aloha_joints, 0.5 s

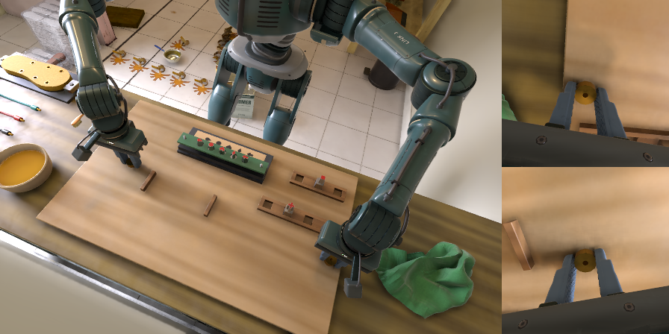R joints 89 19 -101 70 -87 79 -139, 551 -94 878, 0 0 -100, 18 -98 0, 25. L joints 96 55 -113 65 101 -75 9, 535 449 878, 0 1 -100, 0 -100 -1, 25. Torso joints 372. Base. Camera 774 316 1486, -50 -19 -84, -46 88 8
[1.677, 0.955, -1.975, 1.143, 1.756, -1.309, 0.155, 0.22, 1.557, 0.328, -1.759, 1.219, -1.514, 1.386, -2.433, 0.23, 0.372, 0.000, 0.000, 0.000]

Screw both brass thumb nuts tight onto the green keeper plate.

[1.804, 0.975, -1.998, 1.207, 1.771, -1.402, 0.231, 0.17, 1.636, 0.345, -1.723, 1.269, -1.473, 1.465, -2.432, 0.17, 0.373, 0.000, 0.000, 0.000]
